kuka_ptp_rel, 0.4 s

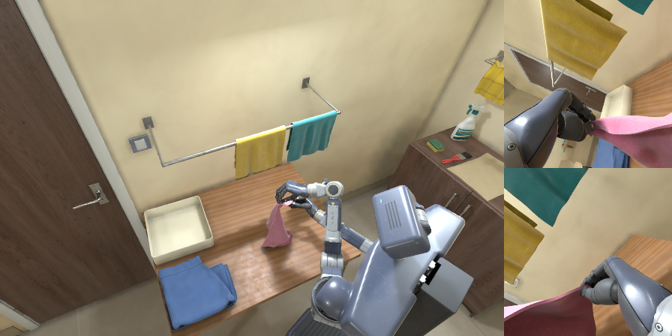R joints -32 -13 26 104 140 3 -45, 531 -160 975, 75 66 0, 66 -75 0, 0, tips 17 42 125, 21 53 127, 4 50 127, -13 47 121, -28 49 109. L joints -63 56 12 78 -82 -97 20, 502 -39 1133, 31 53 -79, -88 -15 -45, 1, tips 16 -37 125, 22 -53 126, 4 -54 126, -12 -47 122, -28 -49 109. Torso joints 598. Base. Camera 9 609 2159, 50 -48 -72, -69 -72 0

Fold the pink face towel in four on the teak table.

R: PTP_REL {A1 -31.57, A2 -7.59, A3 26.44, A4 0.23, A5 10.35, A6 1.62, A7 -0.39}
L: PTP_REL {A1 -0.34, A2 -2.86, A3 0.35, A4 4.58, A5 1.76, A6 1.30, A7 -0.66}
L: GRIP(0.0)
